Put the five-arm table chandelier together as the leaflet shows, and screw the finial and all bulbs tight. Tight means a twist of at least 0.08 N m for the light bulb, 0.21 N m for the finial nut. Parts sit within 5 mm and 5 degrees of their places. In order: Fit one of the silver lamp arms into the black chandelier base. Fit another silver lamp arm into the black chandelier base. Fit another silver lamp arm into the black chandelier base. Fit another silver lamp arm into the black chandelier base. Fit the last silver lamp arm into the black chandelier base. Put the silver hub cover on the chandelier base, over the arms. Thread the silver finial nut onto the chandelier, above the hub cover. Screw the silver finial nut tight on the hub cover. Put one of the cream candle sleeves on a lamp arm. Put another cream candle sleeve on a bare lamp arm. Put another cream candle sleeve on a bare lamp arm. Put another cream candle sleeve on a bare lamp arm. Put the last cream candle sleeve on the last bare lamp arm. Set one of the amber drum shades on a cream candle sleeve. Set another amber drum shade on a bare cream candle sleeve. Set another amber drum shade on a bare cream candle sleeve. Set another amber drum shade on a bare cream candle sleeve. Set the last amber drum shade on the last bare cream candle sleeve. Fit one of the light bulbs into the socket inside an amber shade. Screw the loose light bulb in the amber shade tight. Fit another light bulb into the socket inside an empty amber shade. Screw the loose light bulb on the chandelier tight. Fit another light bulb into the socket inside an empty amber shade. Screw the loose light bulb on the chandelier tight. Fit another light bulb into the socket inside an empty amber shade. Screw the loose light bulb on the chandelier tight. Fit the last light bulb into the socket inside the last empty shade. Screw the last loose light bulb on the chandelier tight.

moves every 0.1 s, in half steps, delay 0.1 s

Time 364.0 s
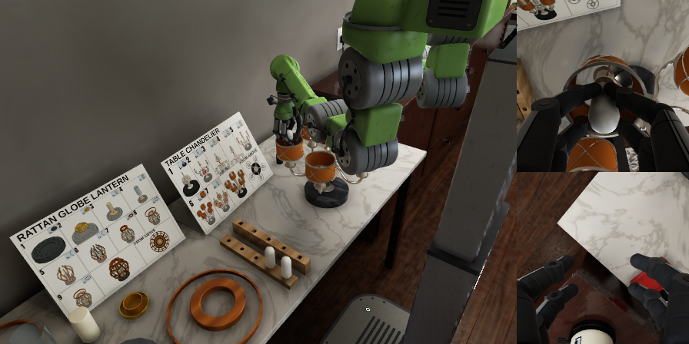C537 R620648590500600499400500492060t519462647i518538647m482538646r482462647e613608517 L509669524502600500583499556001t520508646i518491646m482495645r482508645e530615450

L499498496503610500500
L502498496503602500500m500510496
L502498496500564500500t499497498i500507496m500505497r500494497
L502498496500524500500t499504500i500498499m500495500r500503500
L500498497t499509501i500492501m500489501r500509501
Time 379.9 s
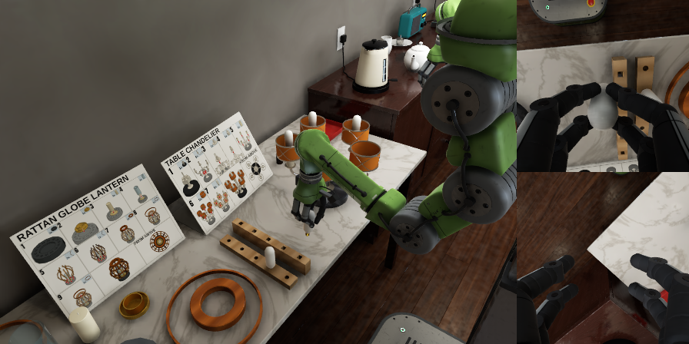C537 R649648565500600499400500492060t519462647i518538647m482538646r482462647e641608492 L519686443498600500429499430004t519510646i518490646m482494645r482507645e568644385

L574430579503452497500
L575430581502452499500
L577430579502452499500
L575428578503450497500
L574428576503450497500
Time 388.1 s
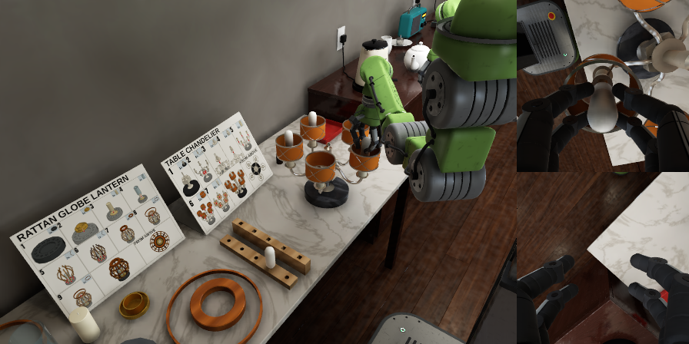C537 R649648565500600499400500492060t519462647i518538647m482538646r482462647e641608492 L571668502498600501436498577018t518517647i518483647m482482646r482518646e573619425

L499500496502390499500
L500500497502390499500
L500498497503390497500
L500498497503392497500
L500498497502392499500
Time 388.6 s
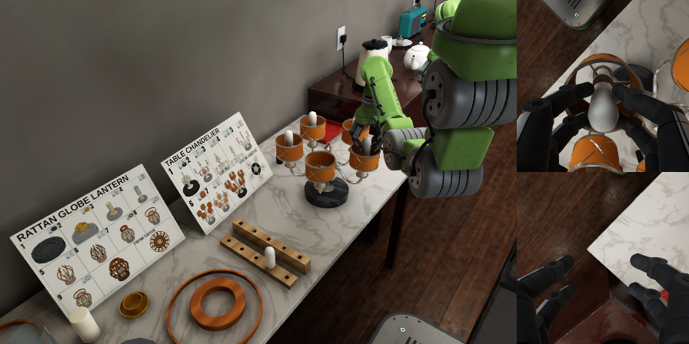C537 R649648565500600499400500492060t519462647i518538647m482538646r482462647e641608492 L571668502498600501401498485018t518517647i518483647m482482646r482518646e573624426

L500500497502390499500e501506504
L500498497503390497500
L500500494503390497500
L499498496503390500500
L500498497502390499500t500497500i500503500m500502500r500498500
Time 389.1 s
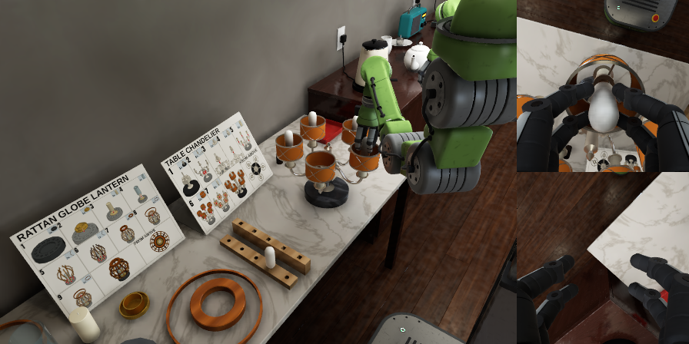C537 R649648565500600499400500492060t519462647i518538647m482538646r482462647e641608492 L571668502498600502461501408018t518517647i518483647m482482646r482518646e572627427

L502498499503390497500t500495500i500505500m500505500r500495500
L500498497503398497500t500495500i500505500
L499498496502436499500t500495500i500505500m500505500r500495500
Lt500495500i500505500m500505500r500495500
Lt501500500i500505500m500505500r500495500
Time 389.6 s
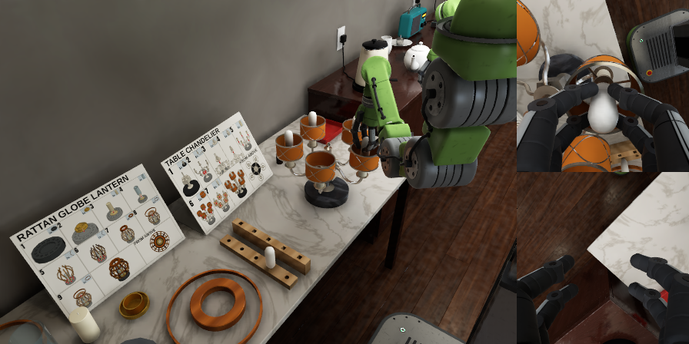C537 R649648565500600499400500492060t519462647i518538647m482538646r482462647e641608492 L571668502498600501547502412008t518512647i518488647m482487647r482513647e572631428

Lt500501500i500506500m500501500r500495500
L500500497i500506500r500494500
Lt500498499i500503499m500502499r500497499
L500500497500524500500t500494498i500507496m500508497r500492496
L500500497498568501500t500491496i500512493m500512495r500488493
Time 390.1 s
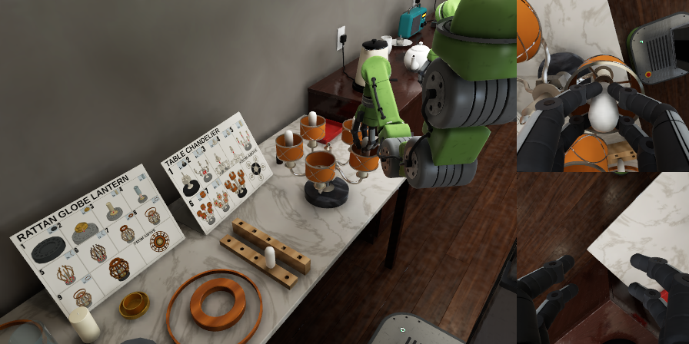C537 R649648565500600499400500492060t519462647i518538647m482538646r482462647e641608492 L571668502498600501547502412004t518512647i518491648m482489647r482510648e572631428

L500500497498598501500t500490496i500515492m500514494r500485493
L502498496498608501500m500512495
L502498496498610501500t499493497i500514494
L500498497498610501500i500513494r500487494
L500498497498610501500
